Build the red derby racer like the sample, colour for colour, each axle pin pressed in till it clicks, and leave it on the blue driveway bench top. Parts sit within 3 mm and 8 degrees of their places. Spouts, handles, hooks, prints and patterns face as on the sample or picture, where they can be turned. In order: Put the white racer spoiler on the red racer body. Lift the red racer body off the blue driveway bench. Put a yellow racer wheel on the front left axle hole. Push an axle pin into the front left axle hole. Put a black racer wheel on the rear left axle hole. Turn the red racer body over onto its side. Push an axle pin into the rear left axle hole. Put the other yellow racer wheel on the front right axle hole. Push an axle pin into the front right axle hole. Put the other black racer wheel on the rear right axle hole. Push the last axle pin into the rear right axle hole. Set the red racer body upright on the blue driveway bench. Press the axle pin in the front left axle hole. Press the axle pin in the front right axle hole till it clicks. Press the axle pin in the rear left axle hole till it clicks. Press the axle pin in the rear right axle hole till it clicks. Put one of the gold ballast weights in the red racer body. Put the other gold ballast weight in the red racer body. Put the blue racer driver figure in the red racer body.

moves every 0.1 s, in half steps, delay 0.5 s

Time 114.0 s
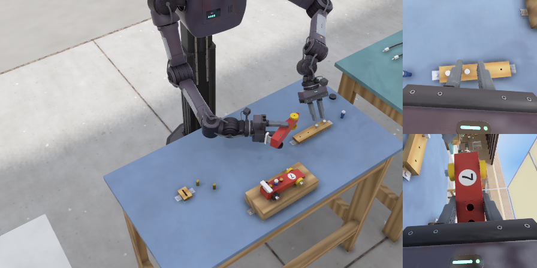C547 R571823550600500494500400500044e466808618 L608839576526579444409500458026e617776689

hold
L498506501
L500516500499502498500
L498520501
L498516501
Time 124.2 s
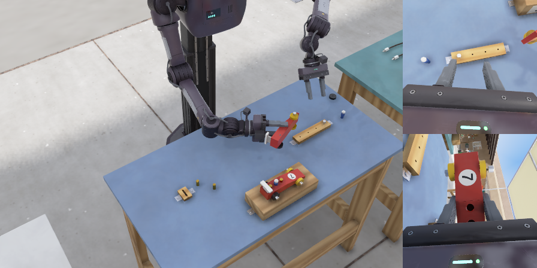C547 R571823550600500494500400500044e466807618 L610824596519580443406500467048e622762709

L551546567501482502500
L545540559501486502500
L532532543500490500500
L518522526502492499500
L506514513
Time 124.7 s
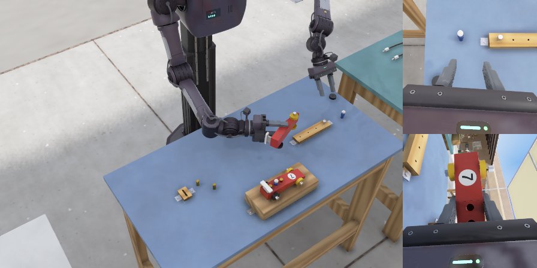C547 R571823550600500494500400500044e466807618 L627837616529581449413500450048e621751723

hold
hold
hold
hold
hold
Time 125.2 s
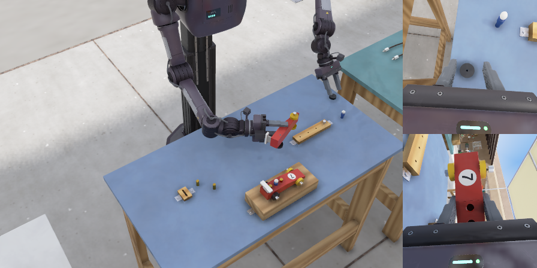C547 R571823550600500494500400500044e466807618 L637846628534581453420499441048e621748726

L497496500
hold
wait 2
L497504500
L497512500499500498500
L498520501
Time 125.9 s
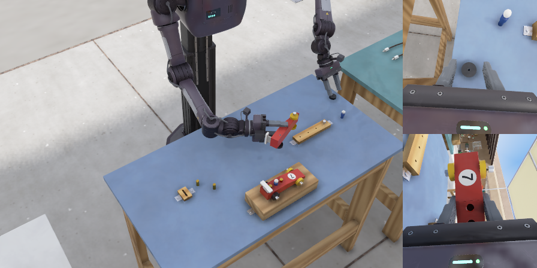C547 R571823550600500494500400500044e466807618 L637847628534581453420500441048e621748726

L500524500
L498522501
L497514503
L497506503
hold
hold
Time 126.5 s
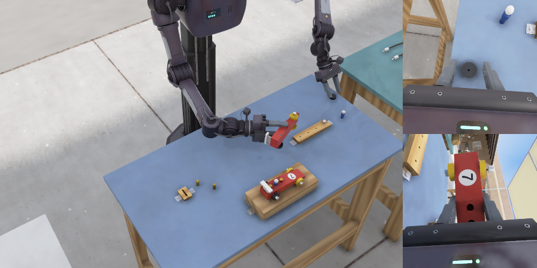C547 R571823550600500494500400500044e466807618 L637851627535581453419500441048e621751725

L497498500500500500495
hold
hold
L498496501499500498495
L498496501499500498495
L497498503500500500495
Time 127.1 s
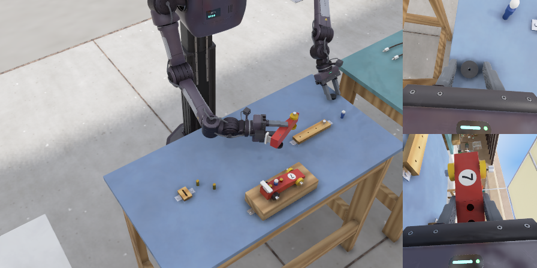C547 R571823550600500494500400500044e466807618 L637853628535581453420500441048e621752724

L497498503500500500495
L498498501500500500495
L498498501500500500495
L497498500500500500495
hold
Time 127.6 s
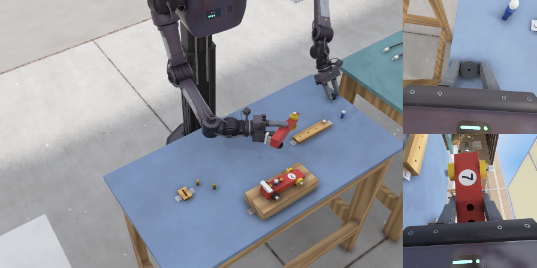C547 R571823550600500494500400500044e466807618 L637853628535581452420500441035e621752724

L498498501500500500495
hold
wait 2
L494488499
L492472496
L491450492
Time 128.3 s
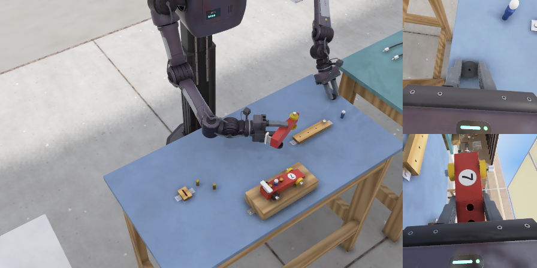C547 R571823550600500494500400500044e466807618 L637853627535581452420499441029e621752724

L484432487500504500500
L477414478500506500500
L468408469502506499500
L460410460502506499500
L454418452500506500500
L449426443500508500500
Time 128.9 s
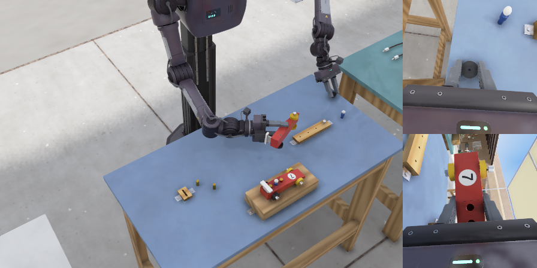C547 R571823550600500494500400500044e466807618 L636845626534581452419499441029e621748726

L443434438500510500500
L437444435500510500500
L435450432500508500500
L434458427500508500500e499544390
L431464427502510499500e499514388
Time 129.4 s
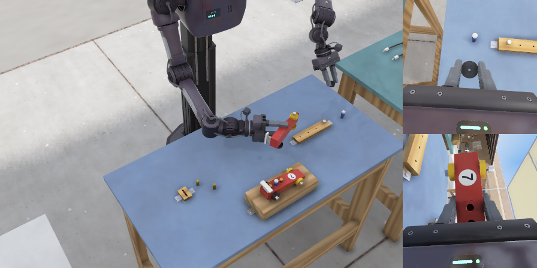C547 R571823550600500494500400500044e466807618 L626822615532581450416500446029e622750721

L430470425502510499500e498490389
L427474425500510500500e493472393
L427476425500510500500e487464398
L429478424500510500500e481456403
L429482424500510500500e473450406
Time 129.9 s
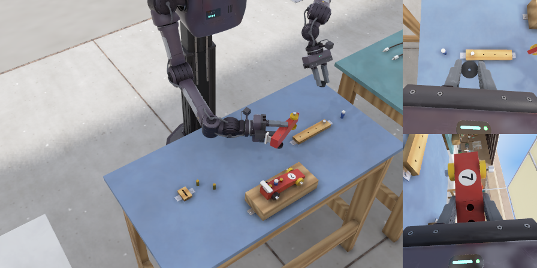C547 R571823550600500494500400500044e466807618 L609808595527581447411499454029e623762694

L427486425500510500500e467444411
L427488422497510500500e456456417
L427490422497510500500e447478422
L427500425498510501500
L431510427500510500500
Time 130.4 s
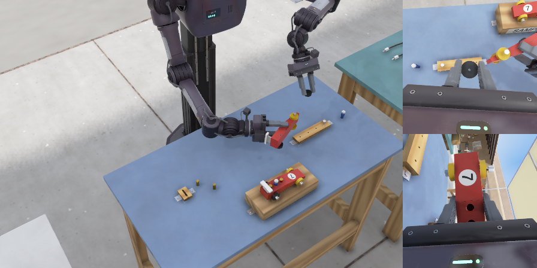C547 R571823550600500494500400500044e466807618 L590802574522581446407500463029e619751666

L441522440500508500500
L454530452498506501500
L473532473
L487524490
L494512499
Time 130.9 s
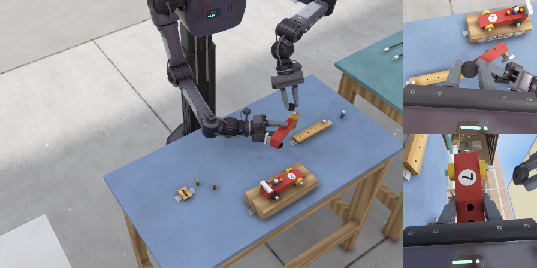C547 R571823550600500494500400500044e466807618 L570801552517581444404500472029e605745645

L500502503500502500500
hold
L500498503
hold
hold
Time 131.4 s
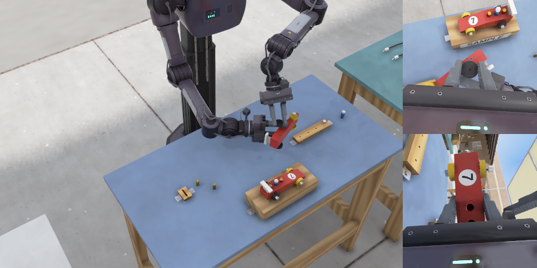C547 R571823550600500494500400500044e466807618 L561808542515581443403500475029e598748639

hold
L499500506
hold
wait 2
L502502493
L503508482
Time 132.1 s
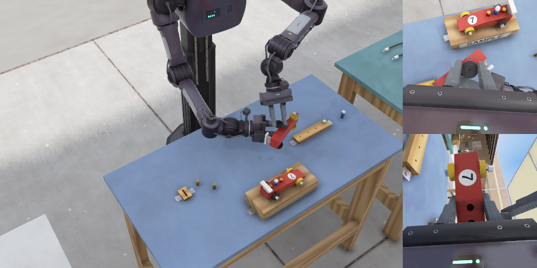C547 R571823550600500494500400500044e466807618 L561808542514581443403500476029e599748640

L504516473
L506522469
L504522479
L501516494
L500508503
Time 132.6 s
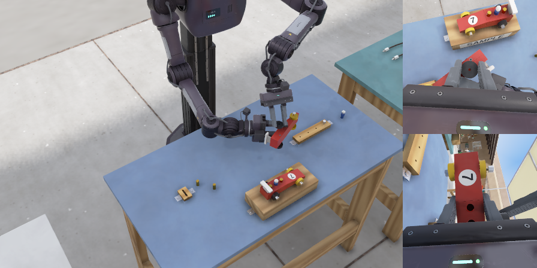C547 R571823550600500494500400500044e466807618 L562810540514581443403500476029e597749639

hold
hold
hold
L500498503500500500512
hold
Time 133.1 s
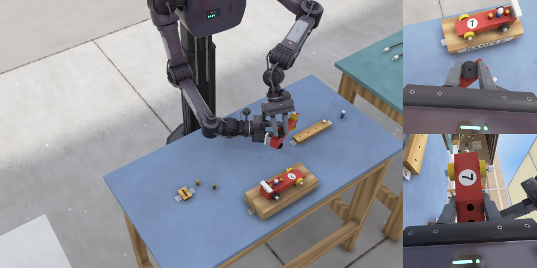C547 R571823550600500494500400500044e466807618 L563815535514581443403500476029e595750637

L498498504
hold
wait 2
L500496503
L500486503
L500474503
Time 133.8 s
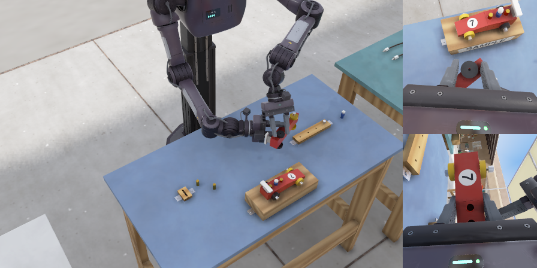C547 R571823550600500494500400500044e466807618 L563815535514581443403500476041e595751637

L502458506
L510446512500498500500
L531444529499496498500
L553454547499492498495
L570476562498490501500
L578500571500490500500
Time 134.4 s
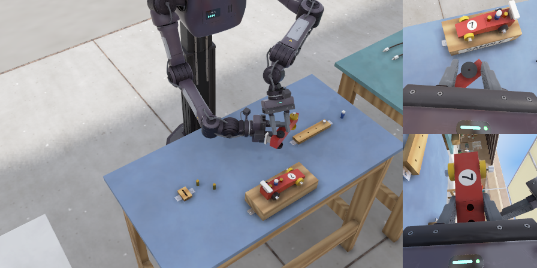C547 R571823550600500494500400500044e466807618 L563810535514581443403500476041e595748637

L580514571499490498500
L579518570499490498495
L576522569500488500500
L575526568500488500495
L574536566499490498500
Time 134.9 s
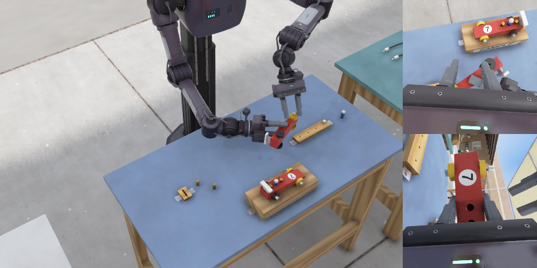C547 R571823550600500494500400500044e466807618 L578801548518580443405500469036e608746649

L570546565499490498500
L563558560497490500500
L557568552498490501500e512514557
L547578542500492500500e507514541
L538584534499492498500
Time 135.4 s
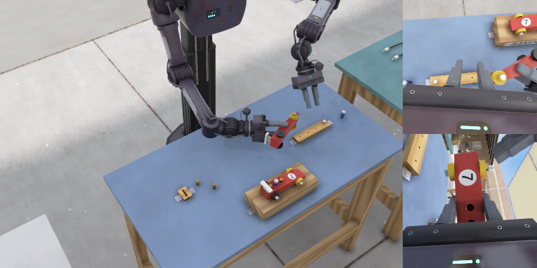C547 R571823550600500494500400500044e466807618 L600809567525579445409500459026e621749670

L526584526499494498500
L514572517499496498500
L506552511
L502530506
L500512503
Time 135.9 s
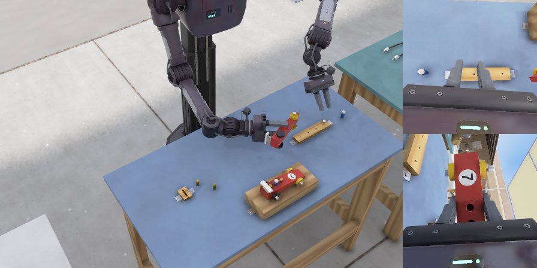C547 R571823550600500494500400500044e466807618 L616829580530579446413500451026e624754686

hold
hold
hold
hold
L497496500
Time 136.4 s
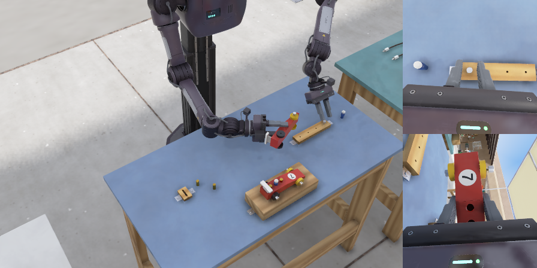C547 R571823550600500494500400500044e466807618 L618842583531578446414500450026e624758687

L496496498
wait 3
L498506501500498500500
L498516501
L496522501
L496518501
L498510501
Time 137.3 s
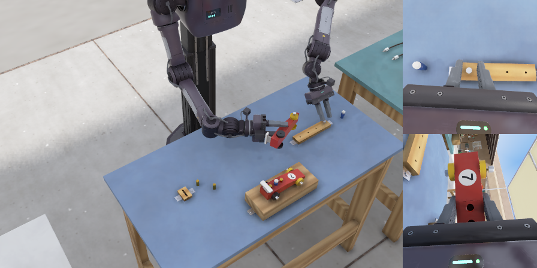C547 R571823550600500494500400500044e466807618 L618842582531578446414500450026e624758687

hold
hold
L497498503500500500474
hold
hold
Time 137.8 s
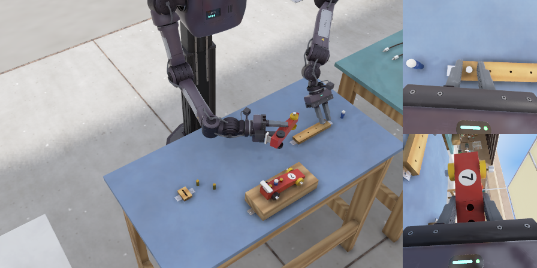C547 R571823550600500494500400500044e466807618 L618847582532578447414500449026e623760686

hold
hold
hold
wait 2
L497486500
L497472500
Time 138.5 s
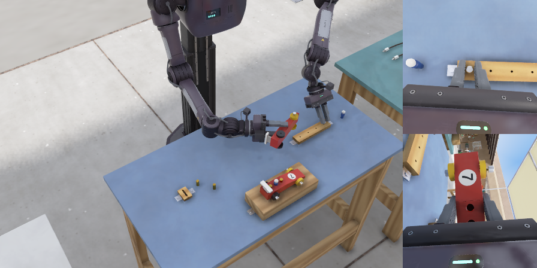C547 R571823550600500494500400500044e466807618 L618847582531579447414500449011e623760686

L498458501
L496446501
L493432498500502500500
L489422496
L485408491500504500500e504468489
L480400488
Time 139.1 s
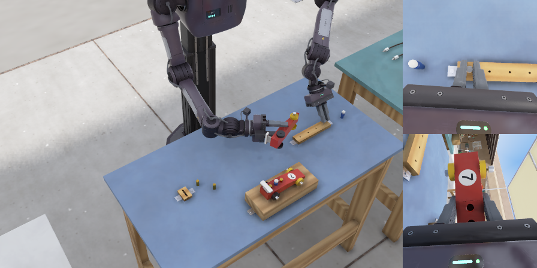C547 R571823550600500494500400500044e466807618 L618843582532579447414500449011e623758687

L468402479501506502500
L455412469503508500500
L441426458502508499500
L429438450500510500500
L423450446500510500500
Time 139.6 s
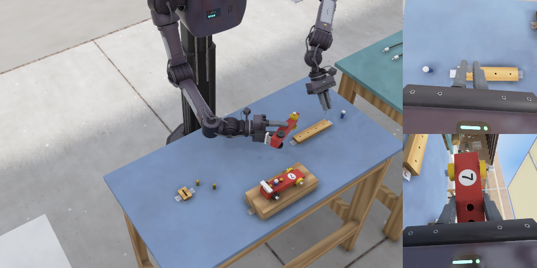C547 R571823550600500494500400500044e466808618 L616822581530578446413500451011e625751687

L419460444500510500500
L415466442499512498500e462484420
L414472441499512498500e461482423
L414478441500510500500
L414484441498510501500
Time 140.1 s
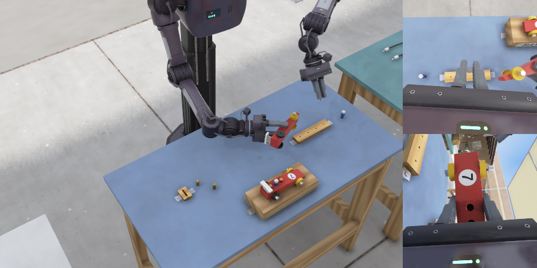C547 R571823550600500494500400500044e466808618 L601801570525579444409499458011e621746670

L414494441498512501500
L421508446500512500500
L440532461499508498500
L461550477497504500500
L482546491
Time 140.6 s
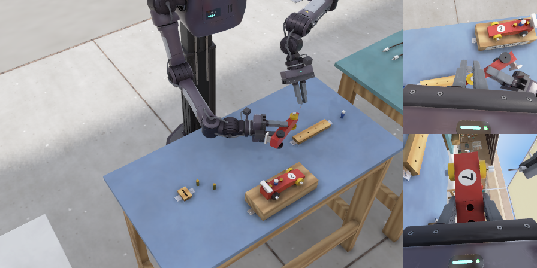C547 R571823550600500494500400500044e466807618 L578794553520579442405500468011e609742649

L494530499
hold
L498502504
L500498503
hold
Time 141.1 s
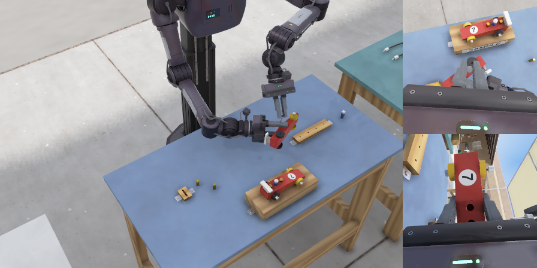C547 R571823549600500494500400500044e466807618 L562802541515579440403500475011e599746640

hold
hold
L501498504
L501498504
hold
hold
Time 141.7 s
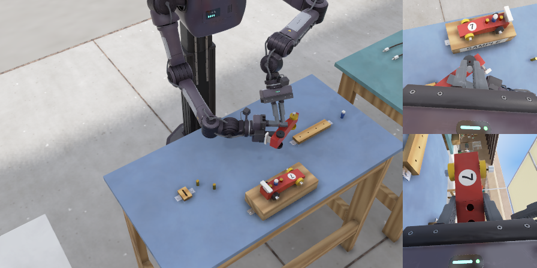C547 R571823550600500494500400500044e466807618 L562804541515579440403500475011e599747640

L502498493
L503500485
L504502479
L504502476
L503504485
L500506497
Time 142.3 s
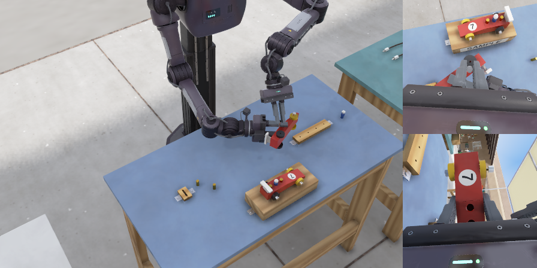C547 R571823550600500494500400500044e466807618 L562804540515579440403500475011e599747640

L498506504
L499506506
L498510504
L498512501
L498510501
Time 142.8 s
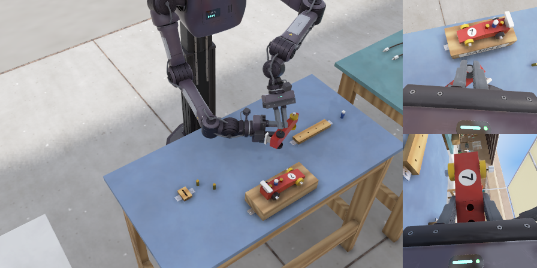C547 R571823549600500494500400500044e466807618 L563806535515579440403500475011e596747638

L498508504
L498504504
hold
hold
L500506503
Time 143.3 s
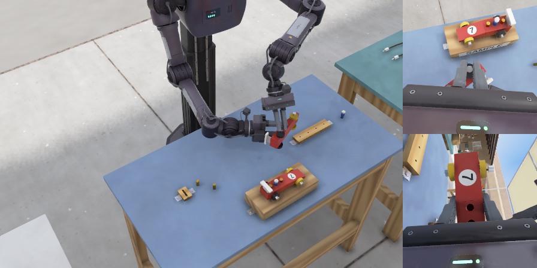C547 R571823550600500494500400500044e466807618 L563809535515578440403500475011e596748638

L500514503
L500522503
L501526504
L501532504
L501534504
L501538507
